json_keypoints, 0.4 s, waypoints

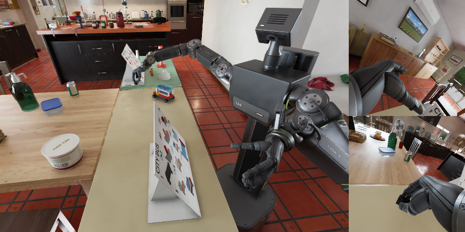R 378 -742 937, 30 16 -94, 48 -88 0, 11, tips 13 25 104, 19 48 105, 5 48 105, -9 36 47, -18 35 43. L 515 233 1095, 81 -55 -23, -56 -83 1, 81, tips 13 10 103, 18 -89 104, 3 -89 105, -11 -90 102, -24 -88 86. Base. Camera 817 394 1425, -47 -69 -55, -83 56 -1
{"right": {"points": [342.0, -761.8, 1049.8, 370.7, -728.9, 937.0, 385.3, -755.8, 937.0], "thumb": [13.1, 25.3, 104.2], "index": [19.3, 48.3, 105.4], "middle": [5.2, 48.4, 105.3], "ring": [-8.8, 36.3, 47.0], "little": [-18.4, 35.1, 42.8]}, "left": {"points": [418.7, 298.0, 1122.9, 487.2, 190.9, 1095.6, 543.6, 274.2, 1095.1], "thumb": [12.6, 10.3, 103.3], "index": [17.7, -89.0, 104.3], "middle": [3.3, -89.5, 105.3], "ring": [-10.6, -90.1, 102.1], "little": [-23.7, -87.9, 85.8]}, "base": [0.0, 0.0, 0.000]}

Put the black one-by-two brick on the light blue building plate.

{"right": {"points": [341.3, -761.6, 1050.2, 372.5, -733.3, 937.4, 382.0, -750.9, 937.4], "thumb": [14.6, 43.2, 98.2], "index": [18.5, 38.6, 101.3], "middle": [4.4, 40.0, 100.8], "ring": [-8.9, 36.6, 46.9], "little": [-18.0, 35.1, 42.7]}, "left": {"points": [417.6, 298.4, 1123.2, 486.1, 191.2, 1096.0, 542.5, 274.6, 1095.5]}, "base": [-21.4, 48.6, -0.175]}
